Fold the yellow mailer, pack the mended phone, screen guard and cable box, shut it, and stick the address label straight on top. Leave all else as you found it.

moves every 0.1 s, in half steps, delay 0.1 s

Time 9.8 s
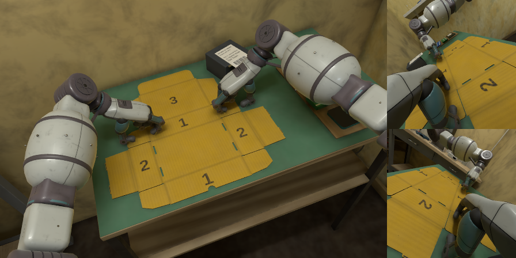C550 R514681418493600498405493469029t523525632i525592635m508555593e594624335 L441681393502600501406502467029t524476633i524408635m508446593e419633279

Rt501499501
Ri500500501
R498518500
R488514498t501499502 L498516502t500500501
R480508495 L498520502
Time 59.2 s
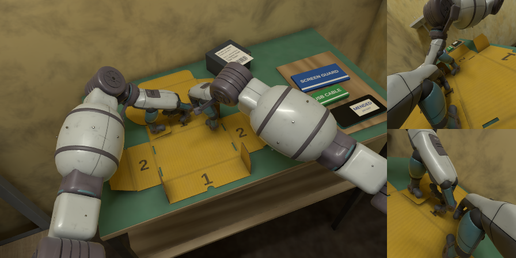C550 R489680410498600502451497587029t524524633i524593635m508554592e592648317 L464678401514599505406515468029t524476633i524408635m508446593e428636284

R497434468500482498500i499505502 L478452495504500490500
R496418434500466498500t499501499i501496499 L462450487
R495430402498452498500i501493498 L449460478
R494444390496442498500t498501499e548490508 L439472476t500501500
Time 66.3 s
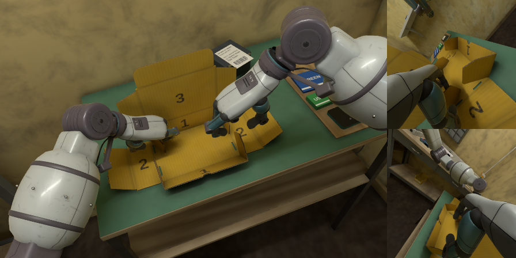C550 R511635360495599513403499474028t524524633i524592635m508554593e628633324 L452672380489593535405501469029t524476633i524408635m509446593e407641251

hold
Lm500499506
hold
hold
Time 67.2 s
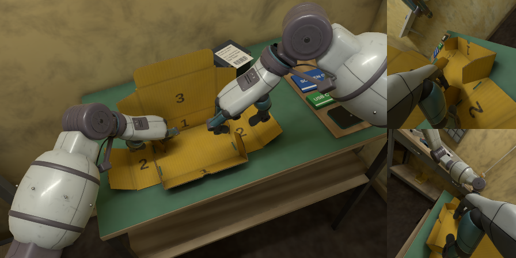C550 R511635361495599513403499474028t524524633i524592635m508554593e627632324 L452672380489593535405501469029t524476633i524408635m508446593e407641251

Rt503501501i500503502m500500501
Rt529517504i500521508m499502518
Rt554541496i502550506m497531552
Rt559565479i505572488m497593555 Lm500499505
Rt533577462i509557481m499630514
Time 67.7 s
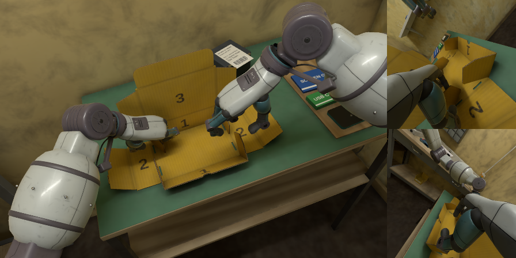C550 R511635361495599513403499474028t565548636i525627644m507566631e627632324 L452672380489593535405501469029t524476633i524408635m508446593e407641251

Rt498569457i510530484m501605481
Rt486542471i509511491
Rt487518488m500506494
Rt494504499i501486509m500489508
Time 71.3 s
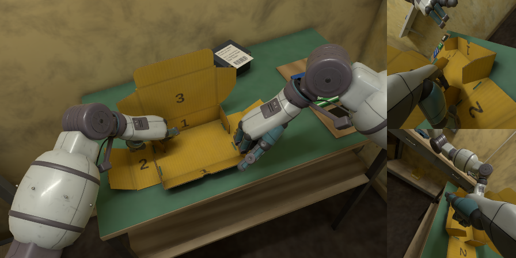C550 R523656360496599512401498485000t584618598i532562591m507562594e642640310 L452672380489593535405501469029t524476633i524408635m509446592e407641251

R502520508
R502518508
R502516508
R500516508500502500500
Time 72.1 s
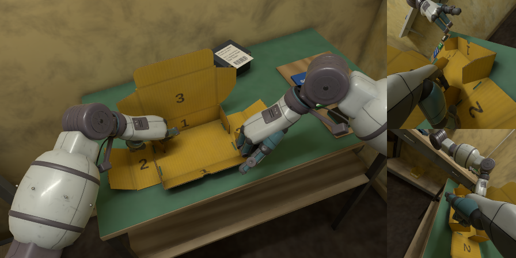C550 R525662362496599511401498487000t584618598i532562591m507562594e643642308 L452672380489593535405501469029t524476633i524408635m508446592e407641251

R498512508
R496510508 Lm500499506
R496510508
R496510508
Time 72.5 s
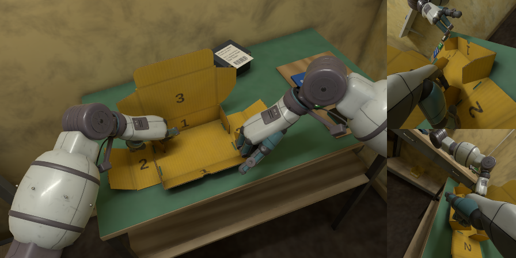C550 R524664363496599511401498487000t584618598i532562591m507562594e642642308 L452672380489593535405501469029t524476633i524408635m508446592e407641251

R498512508
R498510508
hold
hold
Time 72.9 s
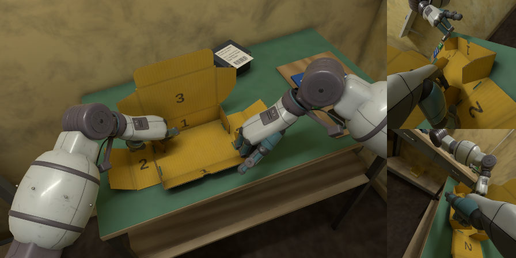C550 R524666364496599511401498487000t584618598i532562591m507562594e642643308 L452672380489593535405501469029t524476633i524408635m509446592e407641251

hold
R496510514
R493516528
R489510542 Lm500499506
R484498551
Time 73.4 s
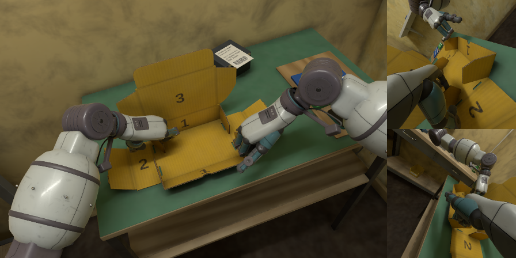C550 R523667367496599512401498486000t584618598i532562591m507562593e639643310 L452672380489593535405501469029t524476633i524408635m509446592e407641251

R480502557
R478506557
R478512555
R478516551
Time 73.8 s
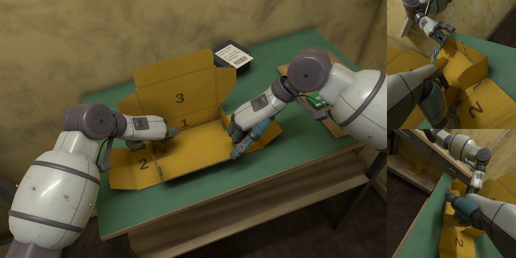C550 R519667378496599511401498486000t584618598i532562591m507562593e632641315 L452672380489593535405501469029t524476633i524408635m509446592e407641251

R478518549502502496500
R480520547502502494500 Lm499499506
R482524545502502490500
R487528540502500490500
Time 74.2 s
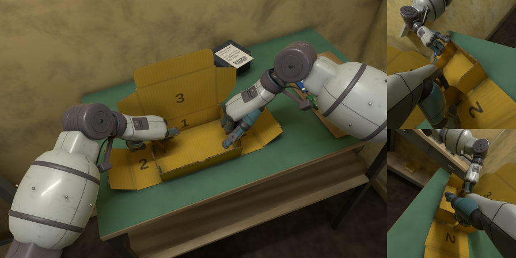C550 R516670388499599512401500487000t584618598i532562590m507562594e624639320 L452672380489593535405501469029t524476633i524408635m508446592e407641251

R489524528502500492500
R495520518
R498518512
R498522510
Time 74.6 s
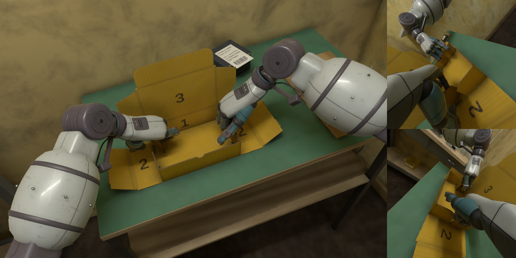C550 R514672392502599513401504487000t584618598i532562590m507562592e621638322 L452672380489593535405501469028t524476633i524408635m508446593e407641251

Rm500501502
hold
R500520508m501502504
Ri500500501
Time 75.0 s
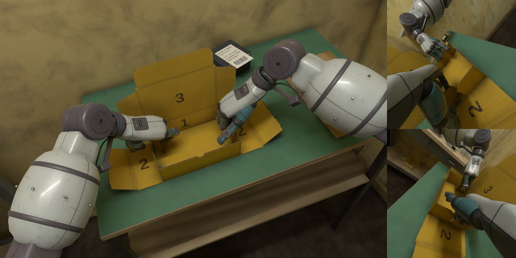C550 R514672392501599514401503487000t584618598i532562590m507561592e621638322 L452672380489593535405501469028t524476633i524408635m508446593e407641251

R500522508 Lm500498505
R500528508m500501504
R500534508 L500522504
R500538506m500501505 L502510504
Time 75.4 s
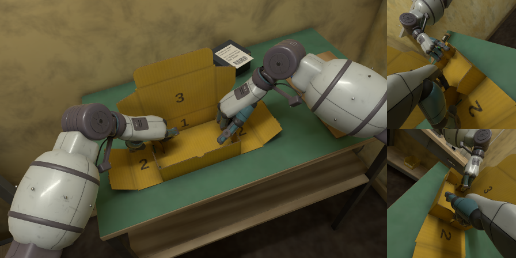C550 R514673393500599514401502487000t584618598i532562590m507562592e621638322 L452672379489593535405501469029t524476633i524408635m508446593e407641251

R500540506 L502494506
R502542506m500502506 L504468514500500502500m500499503
Ri500500502 L507442520502500502500m501500500
L513420522504500502500m500501496
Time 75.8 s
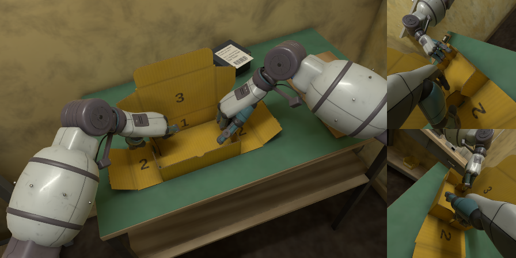C550 R513673393499599515401501487000t584618598i532562590m507561592e621639321 L453665380488593535405500469029t524476633i524408635m508445597e406639253

Rm500502507 L517410527506500502500m500501496
L517406533506498502500
Rm500502508 L511416540506498502500
Ri499500501 L500444556
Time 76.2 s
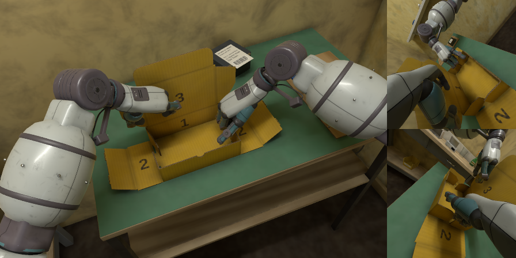C550 R514673393499599515401501487000t584618598i533562591m507561592e621639321 L457645386486591540405500468029t524476633i524408635m508445594e406633262

Rm500503508 L488474568
R500542506i499500500 L480494569
L480502559
L487506538m500500499
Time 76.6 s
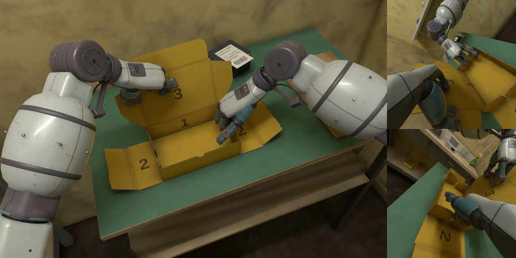C550 R513672392499599515401501486000t584618598i532562590m507563595e621639321 L454641397486591540405500468029t524476633i524408635m508446593e410629272

Rm500501504
Ri500500501m500500504 Li500501500
Rm500500503
Ri501500501m500499503 L496506504500500500500
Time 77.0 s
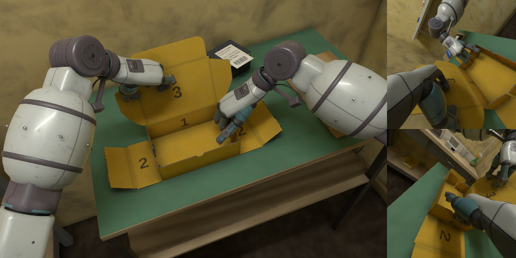C550 R513672393499599515401501486000t584618598i532562590m507563595e621639321 L453641399486591540405500468029t524476633i524408635m508446593e410629272

L491506484
Rm500499503 L483508457i500499500
Rm500499503 L472512431496500498500i500499500
L461516417490500494500m500500501
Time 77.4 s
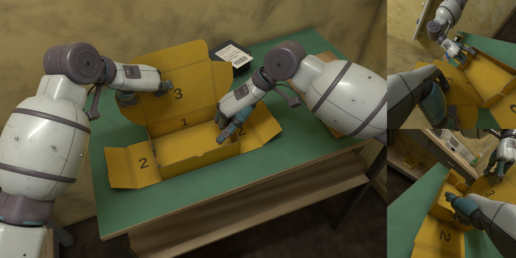C550 R513672393499599515401501486000t584618598i533562590m507563594e621639321 L450641389486591540405500468029t524476633i524408635m508446593e405630264

Rm501498502 L443526414478500487500
L425538421469502481500
L412548431461502477500
L410558437457502475500
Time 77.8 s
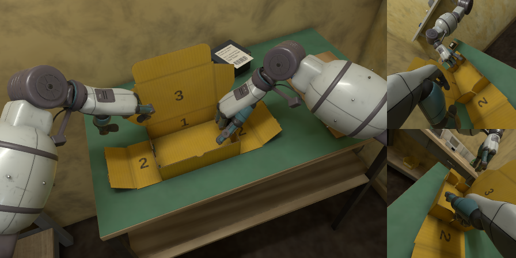C550 R513673393499599515401501487000t584618598i533562590m508560592e621639321 L437647371497597523405505468029t524476633i525408635m508446593e397628251

L422570453465504475500
L439586468477504473500
Ri499500502m500502505 L462592485491502476500
Rm499502506 L478586497499500482500
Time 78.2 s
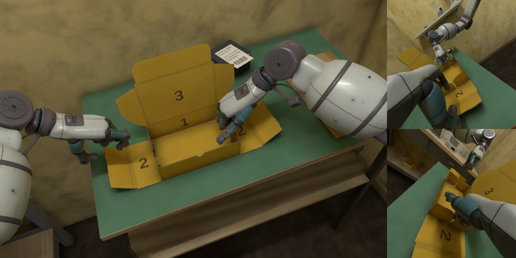C550 R513673393499599514401501487000t584618598i533562590m508560591e621639321 L425662361516598507407518469029t524476633i525408635m508446593e397631246

Rm499503506 L486572506502500486500
Rm500503506 L490558506502500490500
Ri500499501m500503506 L496536506500500494500
Rm500503507
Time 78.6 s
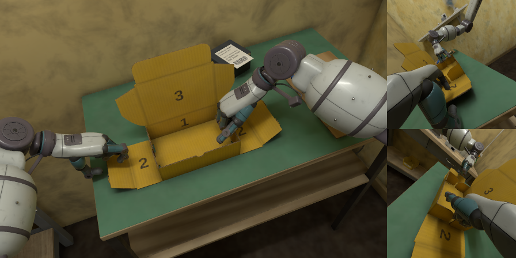C550 R513673393499599514401501487000t584618598i532562590m507561592e621639321 L424674361525597508408526469029t524476633i525408635m508446593e401636245

Lm500500499
Rm501503507 L498506506
hold
hold
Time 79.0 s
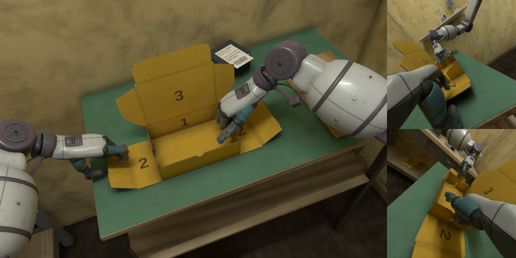C550 R513672393499599514401501487000t584618598i532561590m507562594e621639321 L424674361524597508408526469029t524476633i525408635m508445593e401636245

Ri500501501
hold
hold
hold
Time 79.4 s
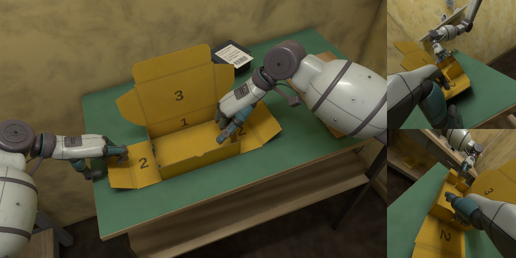C550 R513672393499599514401501487000t584618598i532562590m508562594e621639321 L423674361524597508408526469029t524476633i525408635m508446593e400636245

Ri500500502 L504526514500500502500
Rm500501505 L509542520500502502500
L521540521
Ri499500502 L529522519498502498500
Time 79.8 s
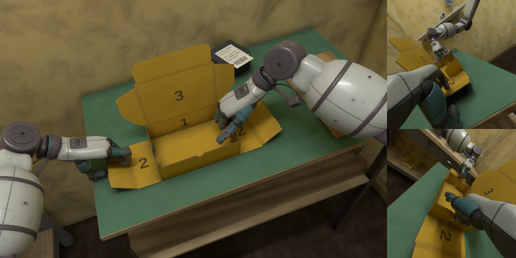C550 R513672393499599514401501487000t584618598i533562590m508562594e621639321 L426679363524597508408525470029t524476633i525408635m508446593e403638247

Rm499501504 L533510517
L533502517
Rm500500504 L529480517
Ri500500501 L526458515
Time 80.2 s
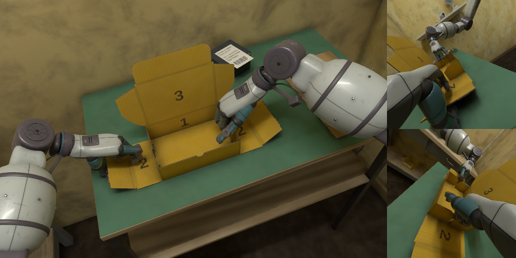C550 R513672393499599514401501487000t584618598i532562591m507563593e621639321 L433678366524597508408525471029t524476633i525408635m508446593e405639250

L528446515502498496500
L535450517502498492500
L543456519500496494500
Ri500500501 L547460524498492502500
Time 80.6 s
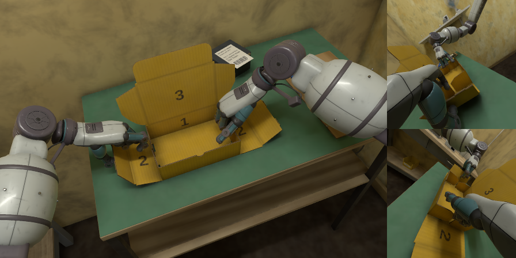C550 R513672393499599514401501487000t584618598i532562591m507562593e621639321 L440666368527596509409529469029t524476633i525408635m508446593e405638251

Ri501500500 L555476526489492528500t499500500
L561490528478492553500
L567498530474492565500t500499500
L565502530476490559500t500498500m500501500
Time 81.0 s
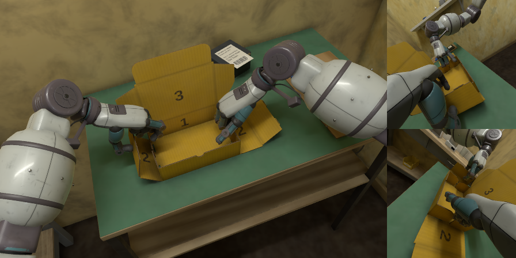C550 R513673393500599515401501487000t584618598i533562590m507562593e621639321 L450661372495600498408495462031t524478634i525407635m508445593e405631262

L543506523485494538500
R506542504494502492500m500500505 L518508513t501497499
Lt501497499
Lt501497499
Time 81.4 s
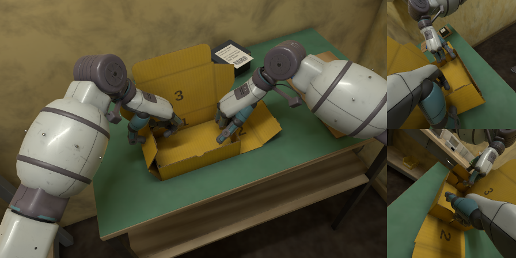C550 R513673393499599515401501487000t584618598i533562590m507562593e621639321 L455660374478597492411477461030t524477634i525407635m508446592e408628271

Ri499500500 L498512506498500498500t501497499
L502512506m501501501
L526510515498494506500
L555508526499488516500t501497498
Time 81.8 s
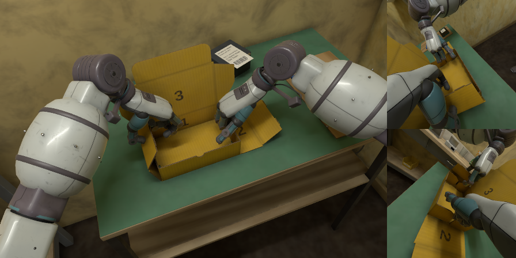C550 R513672393499599514401501487000t584618598i532562590m507562593e621639321 L456660374477597491412475459030t524477634i525407635m509445592e409628272

L571512532503486516500m500501502
L567520532508486508500
Ri500500502 L557536530510488502500t501494496
L539552523510490502500m499500499
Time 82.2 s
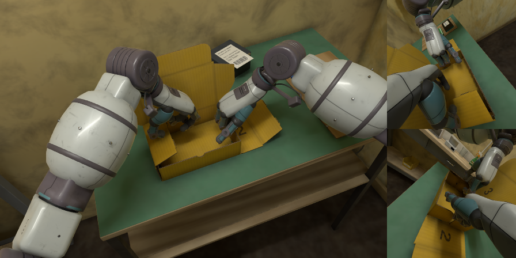C550 R513672393499599514401501487000t584618598i532562590m507562593e621639321 L469662379470595493419470450027t524474632i525407635m509446594e416630278

L524562515506494502500
L510562508500498504500m500499499
L498552508500500500500t500501501
L496540508504502494500t500502501
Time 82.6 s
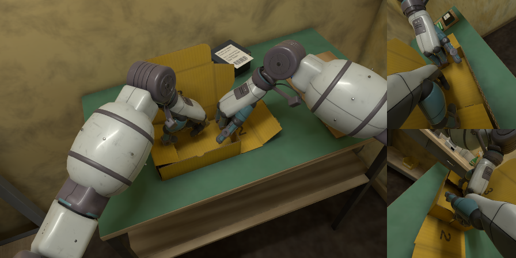C550 R513672393499599514401501487000t584618598i532562590m507561593e621639321 L473673381468595494420470448026t525473631i525407635m509446593e419635277

L496532506508502488500t500502502
L498526504511502484500t500502501
L498524504511502482500
L494524504511502480500t500501501
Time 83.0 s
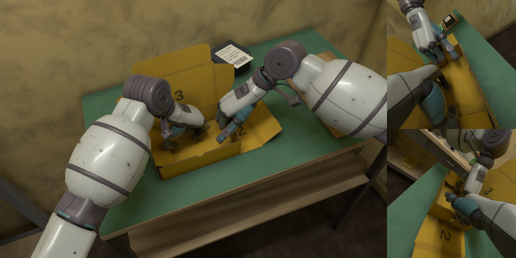C550 R513672393499599514401501487000t584618598i532562590m507561593e621639321 L473677381477597500418481447029t524475633i525407635m509445593e418638271

L492520504511504480500
L488514502509504482500
Rm500501505 L490510502506502488500t500501500
hold
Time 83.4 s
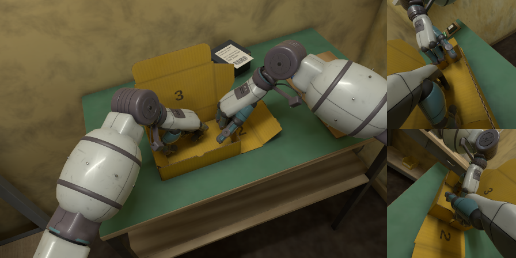C550 R513672393499599514401501487000t584618598i532562590m507561593e621639321 L473678381487599507415493448028t524475634i525407635m509445593e416641265

L500496506502500494500
L508474508504500490500
Rm500502505 L508452508509502482500t500503500
L504438506513504476500
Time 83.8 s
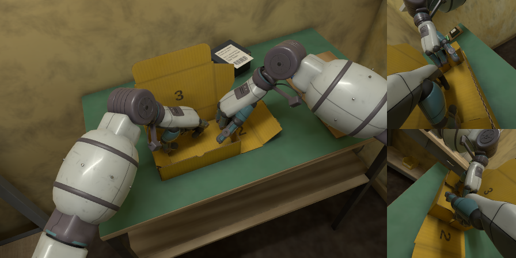C550 R513672393499599514401501487000t584618598i532562590m507561593e621639321 L474673381493599510415500448029t524476633i525407635m509445593e415641264

L484438495513506476500
L462442485509510480500
L443440478505512482500t500499500
Rm500501506 L435436474505514480500
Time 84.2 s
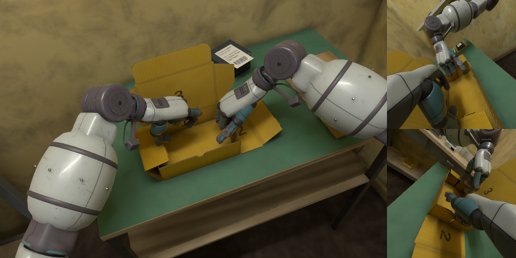C550 R513672393499599514401501487000t584618598i532562590m507562593e621639321 L469659378508598518413516454030t524477633i525407635m509445593e409639258

L437436472505514482500
L441440474505514484500
L449446480502512486500
L454458484500510486500e477480483
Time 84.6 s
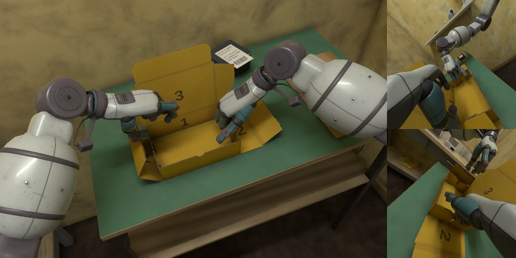C550 R513672393499599514401501487000t584618598i532562590m507562593e621639321 L458645372521596521411528463029t524476633i525407635m509445593e403635252

Ri501500500 L472476493500506490500e484486489
L486494502e494494496
hold
Rm500502505
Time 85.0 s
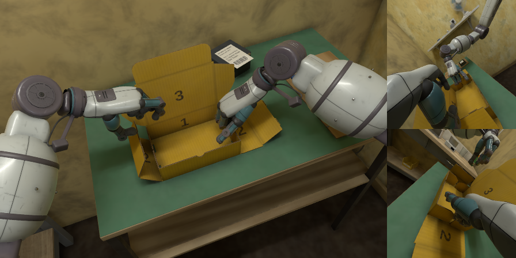C550 R513673393499599514401501487000t584618598i533562590m507562593e621639321 L454641370526594521412532465029t524476633i525407635m509445593e401633251

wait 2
Ri499500501
L498508510
L498510512
Rm500501505
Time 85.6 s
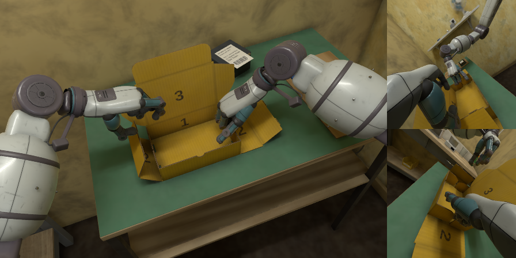C550 R513673393499599514401501487000t584618598i533562590m507562593e621639321 L454641370526594520412532465029t524476633i525407635m509445593e401634251

L498506508
hold
Rm500500506
Li500500501
Lt500503505i499496507
Ri499499501m500501505 Lt500513516i497483517
Lt501526519i497471517
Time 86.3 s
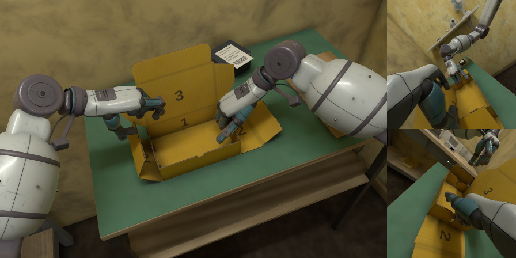C550 R513672393499599514401501487000t584618598i532562590m507561594e621639321 L454641371526594520412532465032t524478636i524405640m509445593e401634251

Lt499532513i499471509
Lt498523504i500484502
Lt497511499i500492499
Ri500501502 Lt498505499
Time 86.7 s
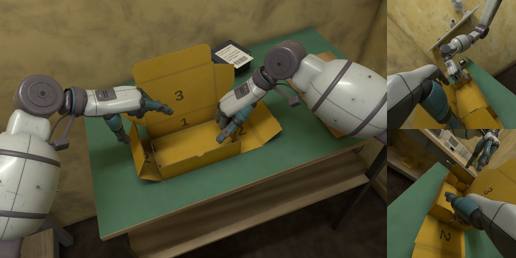C550 R513672393499599514401501487000t584618598i532561590m507561594e621639321 L454641371526594520412532465081t523510653i521372653m509445593e401634251

hold
Lt499498501i500501500
R504540502 L494508506500500498500t500490501i500504501
R504538502 L486510502502500494500t500487501i500507502
